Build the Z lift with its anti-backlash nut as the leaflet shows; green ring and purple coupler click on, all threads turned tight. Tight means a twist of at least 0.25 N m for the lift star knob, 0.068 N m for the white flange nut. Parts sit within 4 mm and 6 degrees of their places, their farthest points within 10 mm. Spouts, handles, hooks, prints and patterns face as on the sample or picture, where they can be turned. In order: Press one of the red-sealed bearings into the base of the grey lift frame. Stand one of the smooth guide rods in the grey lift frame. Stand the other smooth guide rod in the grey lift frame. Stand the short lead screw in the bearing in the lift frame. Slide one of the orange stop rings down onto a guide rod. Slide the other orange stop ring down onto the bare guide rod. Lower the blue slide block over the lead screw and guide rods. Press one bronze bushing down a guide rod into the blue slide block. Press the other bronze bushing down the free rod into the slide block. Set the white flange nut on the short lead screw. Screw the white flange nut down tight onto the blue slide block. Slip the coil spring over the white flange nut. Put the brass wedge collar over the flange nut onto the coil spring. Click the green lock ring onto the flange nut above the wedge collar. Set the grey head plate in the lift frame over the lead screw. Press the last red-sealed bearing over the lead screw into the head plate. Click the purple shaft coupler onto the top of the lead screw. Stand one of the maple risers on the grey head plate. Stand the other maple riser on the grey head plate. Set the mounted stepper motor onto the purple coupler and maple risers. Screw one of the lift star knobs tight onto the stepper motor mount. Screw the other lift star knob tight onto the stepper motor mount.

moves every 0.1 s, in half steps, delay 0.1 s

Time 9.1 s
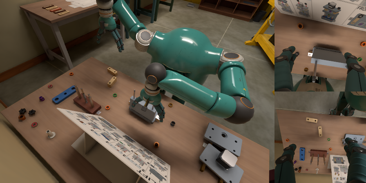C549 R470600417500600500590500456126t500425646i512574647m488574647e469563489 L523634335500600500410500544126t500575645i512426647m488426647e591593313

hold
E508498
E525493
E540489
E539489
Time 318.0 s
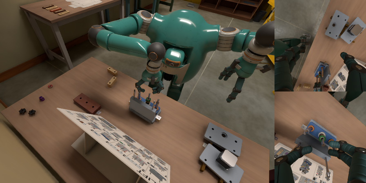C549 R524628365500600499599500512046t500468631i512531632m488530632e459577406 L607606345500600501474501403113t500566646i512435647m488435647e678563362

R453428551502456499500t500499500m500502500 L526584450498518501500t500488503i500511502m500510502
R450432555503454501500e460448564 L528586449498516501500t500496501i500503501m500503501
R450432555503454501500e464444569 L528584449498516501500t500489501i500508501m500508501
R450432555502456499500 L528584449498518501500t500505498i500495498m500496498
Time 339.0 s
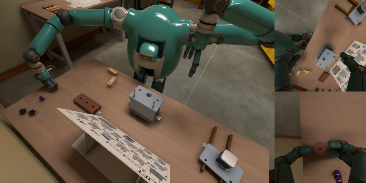C549 R369674402500600500589500455040t500470629i512528630m488528630e400587464 L565589368500600500487500401107t500563645i512438646m488438646e635555372

hold
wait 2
Rt500504500i500496500m500496500
Rt500505500m500495500
R501500497i500495500m500495500
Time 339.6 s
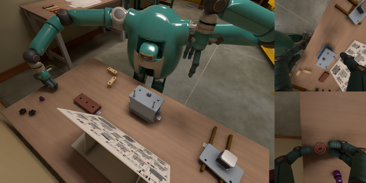C549 R369674402500600500589500455037t500472629i512527630m488526630e400587465 L565589368500600500487500401107t500563645i512438646m488438646e635554372

Rt500503500i500495500m500495500
Rt500502500i500496500m500495500
Rt500502500i500496500m500495500
Rt500503500i500496500m500495500
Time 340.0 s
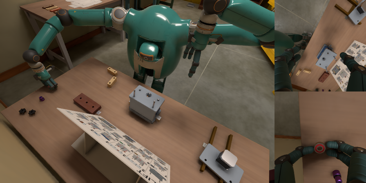C549 R369674402500600500589500455028t500476629i512522630m488521630e400587464 L565589368500600500487500401107t500563645i512438646m488438646e635554372

Rt500504500i500496500m500495500
Rt500504500i500496500m500495500
Rt500499500i500500501m500498500
R500502500t500501499i500499500m500499499
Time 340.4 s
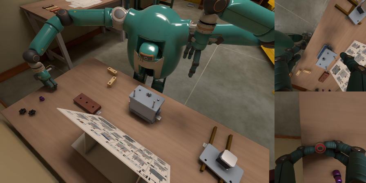C549 R369674402500600500589500455021t500479630i512518631m488516631e400587464 L565589368500600500487500401107t500563645i512438646m488438646e635554372

R500504500t500503498i500498499m500498499
hold
Rt500505499i500496499m500497499
Rm500496499
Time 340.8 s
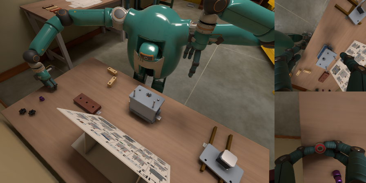C549 R369674402500600500589500455021t500479629i512518630m488516630e400587464 L565589368500600500487500401107t500563645i512438646m488438646e635554372

hold
hold
Rm500496498
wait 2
R500484500500498500500
R506468500500496500500
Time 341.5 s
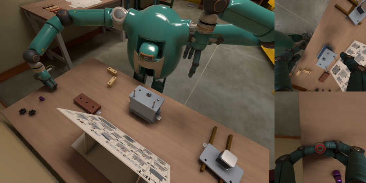C549 R369674402500600500589500455020t500479629i512517631m488516631e400587464 L565589368500600500487500401107t500563645i512438646m488438646e635554372

R528452494500490500500
R553448489502482499500
R577450483501478502500
R592460479500476500500
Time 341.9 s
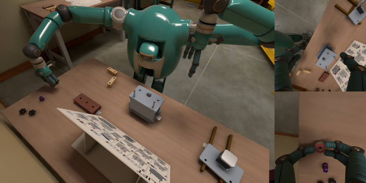C549 R380662399500600500594500466020t500479630i512517631m488516631e400580468 L565589368500600500487500401107t500563645i512438646m488438646e635554372

R596464478502476499500
R596464478502476499500
R599466479500476500500
R600466476500476500500
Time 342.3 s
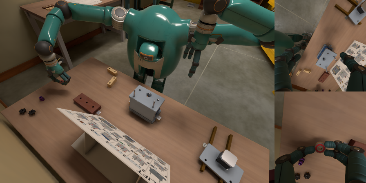C549 R398655395499600500598501482020t500479630i512517631m488516631e400578468 L565589368500600500487500401107t500563645i512438646m488438646e635554372

R598466477502476499500
R598466477501476497500e506490464
R596464478499476498500
R598464477500476500500
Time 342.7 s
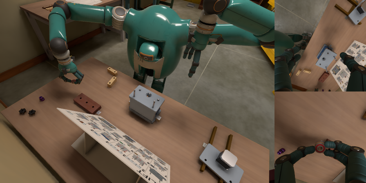C549 R420647389500600500600500501020t500479630i512517631m488516631e401576462 L565589368500600500487500401107t500563645i512438646m488438646e635554372

R598466477502476499500
R595466476502476499500
R597464475500476500500
R598464477500476500500
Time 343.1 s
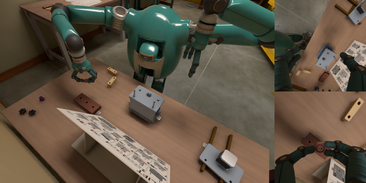C549 R442639384499600500598501519020t500479630i512517631m488516631e403576450 L565589368500600500487500401107t500563645i512438646m488438646e635554372

R598466477500476500500
R598466477500476500500e538486429
R596466478502476499500
R595464476501476497500
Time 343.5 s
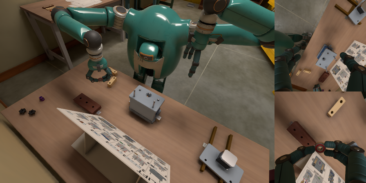C549 R464631379499600500593501537020t500479630i512517631m488516631e410574434 L565588368500600500487500401107t500563645i512438646m488438646e635554372

R597466475499476498500
R597464475500476500500
R598464477500476500500
R598466477499476498500
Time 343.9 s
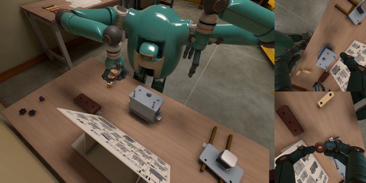C549 R485624373499600501585500553020t500479630i512517631m488516631e423571418 L565589368500600500487500401107t500563645i512438646m488438646e635554372

R595466476500476500500i500496497
R597468475500476500500
R602478476499476498500
R600494476499476498500
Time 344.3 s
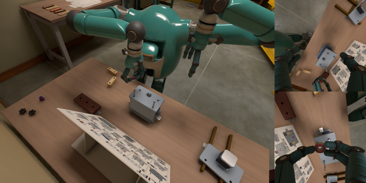C549 R507616368500600501573500568020t500479630i512517630m488516631e440567405 L565589368500600500487500401107t500563645i512438646m488438646e635554372

R590524478498476501500
R572550482498476501500
R543558489499482498500
R517552494499486498500
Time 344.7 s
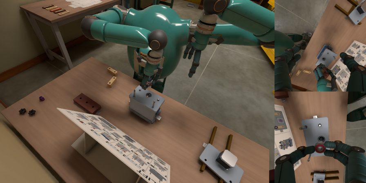C549 R526623364499600500560500580020t500479630i512518630m488516631e458569397 L565589368500600500487500401107t500563645i512438646m488438646e635554372

R504532499
hold
R500500500
hold
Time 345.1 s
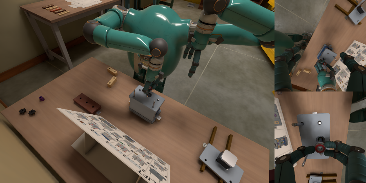C549 R527629363500600500556500583020t500479630i512518630m488516631e459573396 L565589368500600500487500401107t500563645i512438646m488438646e635554372

hold
R502514499
R504528499
R504532499
R503528497
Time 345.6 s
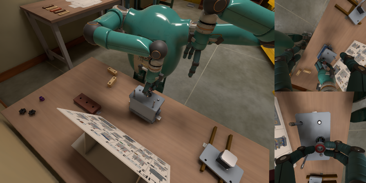C549 R527633363500600500556500583020t500479630i512518630m488516631e460576396 L565589368500600500487500401107t500563645i512438646m488438646e635554372

R502516499
hold
R500500500
hold
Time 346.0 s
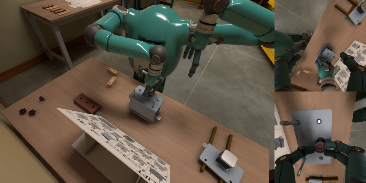C549 R528636363500600500557500582020t500479630i512518630m488516631e460577396 L565589368500600500487500401107t500563645i512438646m488438646e635554372

hold
R500504500
R500506500
R500508500
R500508500
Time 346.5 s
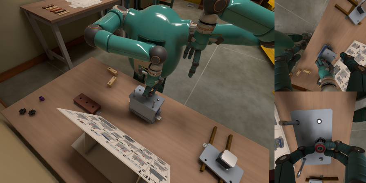C549 R528637363500600500557500583020t500479630i512518630m488516631e460578396 L565589368500600500487500401107t500563645i512438646m488438646e635554372

R500508500
R500508500
hold
hold
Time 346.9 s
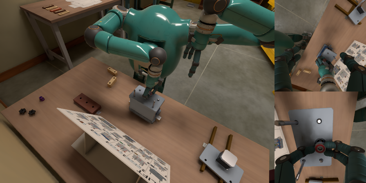C549 R528638363500600500556500583020t500479630i512517630m488516631e460578395 L565589368500600500487500401107t500563645i512438646m488438646e635554372

hold
R500502500
R499506503
R497510503
R496512501
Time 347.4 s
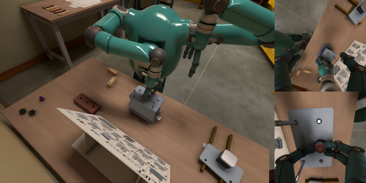C549 R527639363500600500556500583020t500479630i512517630m488515630e459579396 L565589368500600500487500401107t500563645i512438646m488438646e635554372

R496510501i500497500
hold
hold
hold
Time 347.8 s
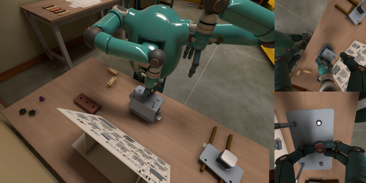C549 R527640364500600500556500583020t500479630i512517630m488515630e459579396 L565589368500600500487500401107t500563645i512438646m488438646e635554372

R500506500
R500510500
R500512500
R500500500
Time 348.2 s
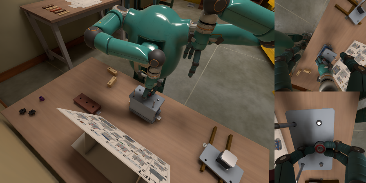C549 R527641363500600500556500583020t500479629i512517630m488515630e459580396 L565589368500600500487500401107t500563645i512438646m488438646e635554372

hold
hold
hold
hold
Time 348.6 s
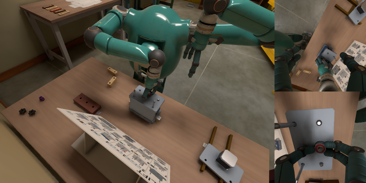C549 R527640364500600500556500583020t500479630i512517630m488515630e459580396 L565589368500600500487500401107t500563645i512438646m488438646e635554372

hold
Rt500503499m500497499
Rt500501500i500499500m500499500
Rt500499500i500501500m500501500
Rt500498500i500502500m500502500
Rt500497500i500503500m500503500
Rt500497500i500504500m500504500
Rt500497500i500503500
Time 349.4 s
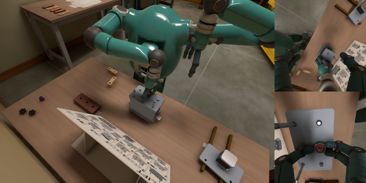C549 R527640363500600500556500583026t500476629i512520630m488518630e459580396 L565589368500600500487500401107t500563645i512438646m488438646e635554372

Rt500497500
hold
R500496500t500499500m500501500
R500488500
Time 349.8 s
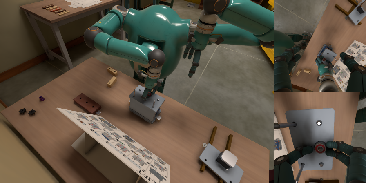C549 R527640364500600500556500583030t500474629i512522630m488520630e459580396 L565589368500600500487500401107t500563645i512438646m488438646e635554372

R500482500t500502500m500502500
R497480499
R495486498t500502500
hold
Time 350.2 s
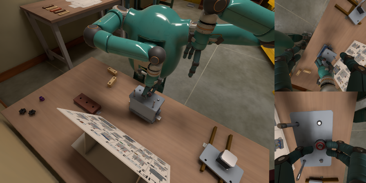C549 R526637363500600500556500583029t500476629i512522630m488522630e459577396 L565589368500600500487500401107t500563645i512438646m488438646e635554372

hold
Rt500506500i500495500m500494500
Rt500511500m500490500
Rt500507500m500495500
Rt500502500i500495500m500495500
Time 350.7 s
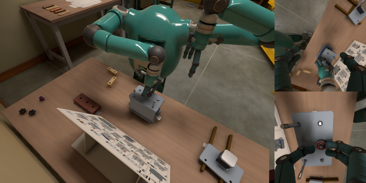C549 R526637363500600500557500583020t500481629i512519630m488517630e459577396 L565589368500600500487500401107t500563645i512438646m488438646e635554372

Rt500501500i500495500
hold
Rt500499500i500500501m500499500
Rt500503498i500497499m500496499
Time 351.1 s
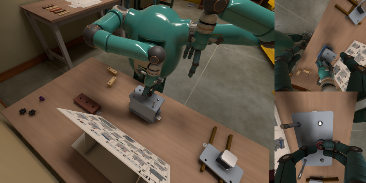C549 R526637363500600500556500583011t500485629i512513631m488512630e459577396 L565589368500600500487500401107t500563645i512438646m488438646e635554372

Rt500500499i500499500m500500501
Rt500504498i500496498m500497498
Rt500500501i500500501m500501500
Rt500501501
Ri500501501
Rm500501501
hold
R500502500
R500510500
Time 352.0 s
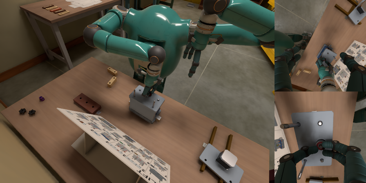C549 R526637363500600500556500583008t500487629i512512631m488512631e459578396 L565589368500600500487500401107t500563645i512438646m488438646e635554372

R500516500
R500518500
R500518500
R500522500
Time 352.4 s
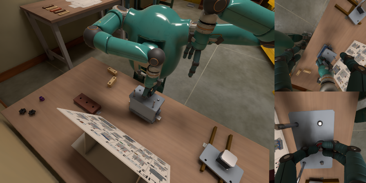C549 R526640363500600500556500583008t500487629i512512630m488512630e459579396 L565589368500600500487500401107t500563645i512438646m488438646e635554372

R499524498t500500501i500501501
R499530498
R497534499t500499502m500501502
R498538501t500501501i500500501m500500501
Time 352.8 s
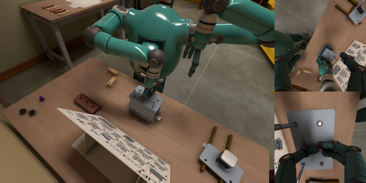C549 R526640363501600499556500583008t500487627i512512628m488512628e459580396 L565589369500600500487500401107t500563645i512438646m488438646e635554372

R496538501t500504499i500497500m500497500
R494538502t500508497i500494499m500494499
R492536501t500508498i500494500m500494500
R492536503t500506500i500497502
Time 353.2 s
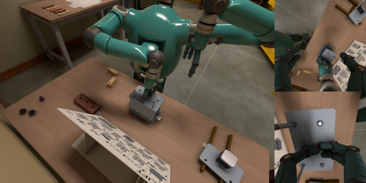C549 R526641363501600499556500583000t500491623i512507624m488507624e458580396 L565589368500600500487500401107t500563645i512438646m488438646e635555372

R493534505t500502502i500500503m500501503
R494534507503500503500t500500504i500502505m500503505
Rt500498505i500504506m500504506
Rt500497505i500505506m500506506
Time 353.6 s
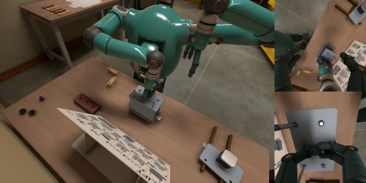C549 R526641363501600499556500583000t500493623i512504623m488504623e458580396 L565589368500600500487500401107t500563645i512438646m488438646e635554372

Rt500496506
Ri500506507m500507507
Rt500495506
Ri500507507
Rm500508507
R499502498500500500500t500494507
R500504500503500501500
R503510503
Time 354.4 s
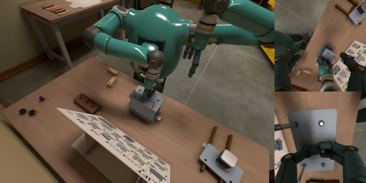C549 R526641363500600500557500582000t500490626i512507627m488507627e458580396 L565589368500600500487500401107t500563645i512438646m488438646e635555372

R502506506t500496503i500505504m500505504
R502500506t500495503i500507503m500507503
Rt500495502
Ri500505502m500505502
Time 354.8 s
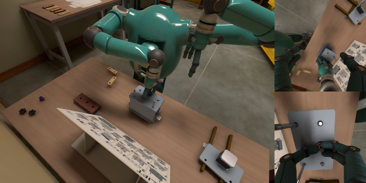C549 R526640363500600500556500583008t500487628i512512629m488512629e459579396 L565588368500600500487500401107t500563645i512438646m488438646e635554372

Rt500496502i500504502m500504502
hold
R500496500t500492501i500508501m500508501
R500472500501502502500t500487501i500516501m500516501
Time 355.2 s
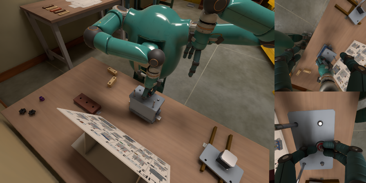C549 R526639363500600500556500583017t500482630i512516631m488516631e459579396 L565588368500600500487500401107t500563645i512438646m488438646e635554372

R496442499500508500500t500491500i500513500m500512500
R485418501500518500500i500506500m500505500
R470410505500526500500i500500499
R444422505500530500500
